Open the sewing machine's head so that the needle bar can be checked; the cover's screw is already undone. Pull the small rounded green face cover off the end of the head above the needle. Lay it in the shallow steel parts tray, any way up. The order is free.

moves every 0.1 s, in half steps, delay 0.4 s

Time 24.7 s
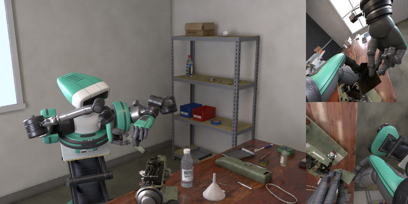C514 R470634606589543513456589509000t514534625i522548623m504545621r490543555l478542551e361617613 L479635594482597486545521587000t516461624i523449625m506449624r490460560l479459554e520616699

Rt500497499i501508501m499508502r500499502l500499501 Lm499507497r499499499
Rt500492500i501514502m500515503r501496504l501497503
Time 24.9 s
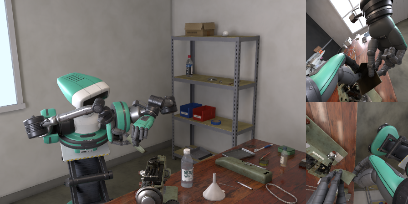C514 R470634606589543513456589509000t515532625i522548623m503546621r490543555l478542551e361617613 L479635594482597486545521587000t515461624i523449625m506449624r490459558l479459553e520616699

Ri501515502m502517503r500499505l500499504
Rt500495500i501511501m502513502r500499503l501499503 Lr500498499
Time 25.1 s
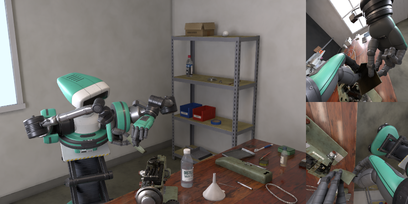C514 R470634606589543513456589509002t515532625i522550623m503547621r490543555l478542551e361617613 L479635594482597486545521587000t515461624i523449625m506449624r490459557l478459552e520616699

Rm503507501r500501505l501500505
hold
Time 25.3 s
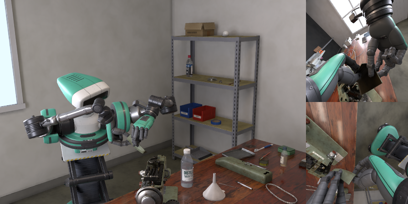C514 R470634606589543513456589509008t515530624i523555624m502552622r490542557l478541551e361617613 L479635594482597486545521587000t515461624i523449625m506449624r490459557l478458551e520616699

Ri500501500m502502500l500500504
Rm501501500r500500502
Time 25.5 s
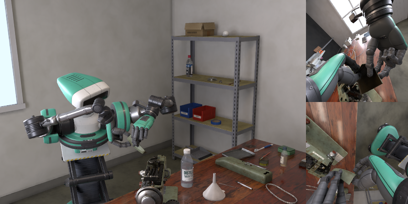C514 R470634606589543513456589509024t515525625i523565625m503564625r490541560l478540554e361617613 L479635594482597486545521587000t515462624i523449625m506449624r490458556l478458551e520616699

hold
R494494501r500499501
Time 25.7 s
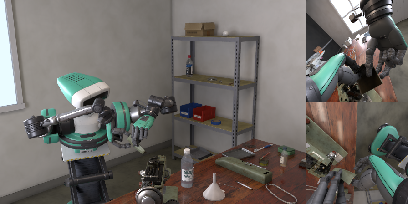C514 R470634606589543513456589509029t515524624i524568625m505568625r490541563l479539557e361617613 L479635594482597486545521587000t515462624i523449625m506449624r490457556l478458551e520616699

R487490504r500499501 L502498502
R473484506 L505496507498498500500
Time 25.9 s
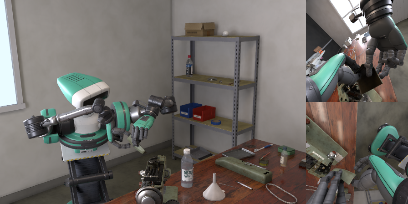C514 R470634606589543513456589509030t515524624i524569625m506569625r490541565l478539559e361617613 L479635594482597486545521587000t515462624i523449625m506449624r490457556l478458551e520616699

R458478508 L510496514498496498500
R442474510 L524494528500494498500
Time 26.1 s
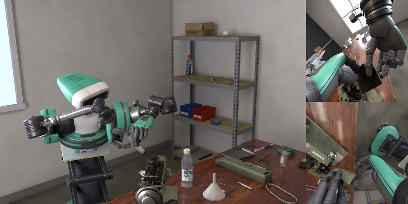C514 R470634606589543513456589509030t515524624i524569625m506569625r490541565l478539560e361617613 L479635594482597486545521587000t515462624i523449625m506449624r490457556l478458551e520616699

R430472512e435490501 L539492540501492496500t501483493i498509496m500507495
R423472513 L555492553499488494500
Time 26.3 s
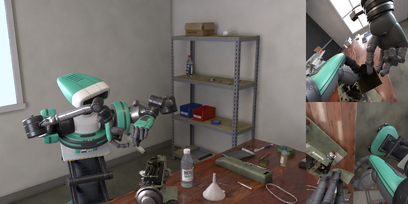C514 R467632607589543513456589509030t515524624i524569625m506569625r490540566l478539560e358616613 L480635594482597485545521587000t515462624i523449625m506449624r490457556l478458551e520616700

R424476511 L566494562499484492500
R432482508 L575496568501484492500
